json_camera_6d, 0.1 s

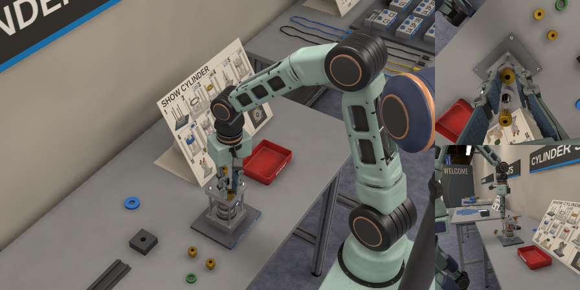R 32 114 1513, 2 74 67, -88 32 -34, 23. Camera 1289, -1 -74 -67
{"arm": {"position": [0.032, 0.114, 1.513], "rotation": [0.466, 0.588, -0.661, -0.885, 0.324, -0.335], "gripper": 0.023}}

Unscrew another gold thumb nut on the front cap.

{"arm": {"position": [0.031, 0.113, 1.513], "rotation": [0.443, 0.596, -0.670, -0.896, 0.308, -0.318], "gripper": 0.033}}
